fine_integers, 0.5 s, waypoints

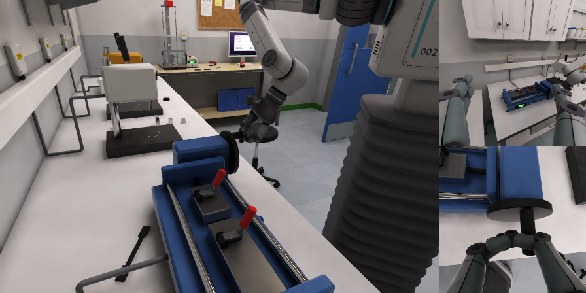R 228 -495 1002, 23 -44 -87, -70 -70 17, 0, tips 0 7 129, 12 -20 104, -12 24 149. L 443 97 1350, 38 -92 -7, -93 -38 -4, 126, tips 0 75 145, 12 -74 147, -12 -74 147. Camera 888 -318 1316, -83 -33 -44, -38 92 3
22815,-49493,100231,25622,-9948,5536,0,0,651,12914,1151,-2003,10380,-1152,2415,14902,44286,9718,134966,15402,-10746,14683,12610,0,7515,14544,1151,-7409,14652,-1151,-7409,14652

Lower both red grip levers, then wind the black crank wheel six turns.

22385,-49778,100118,25624,-10029,5428,2679,0,-2901,14141,1151,-2149,10627,-1151,5528,14720,44114,9623,135030,15412,-10753,14686,12610,0,7516,14543,1152,-7410,14652,-1151,-7410,14652
